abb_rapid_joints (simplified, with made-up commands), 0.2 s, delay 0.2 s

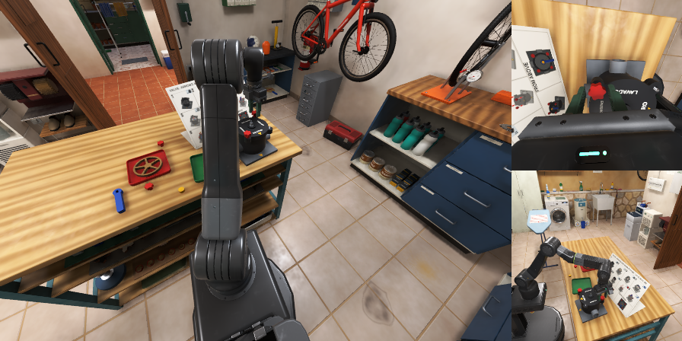R joints 22 46 48 0 86 -133, 621 -299 160, 0 0 -100, -94 -35 0, 42. Torso joints 386. Base. Camera -94 -30 586, 62 -24 -74, -36 -93 0
MoveAbsJ [22.3,46.1,48.0,0.2,85.7,-132.6], v10, fine, tool0;
g_MoveTo 41.7;
Set_torso [385.9];
Set_base [0.0,0.0,0.0];

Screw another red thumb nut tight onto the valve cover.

MoveAbsJ [22.3,46.0,48.1,0.2,85.7,-149.9], v10, fine, tool0;
g_MoveTo 1.7;
Set_base [0.1,0.2,0.0];
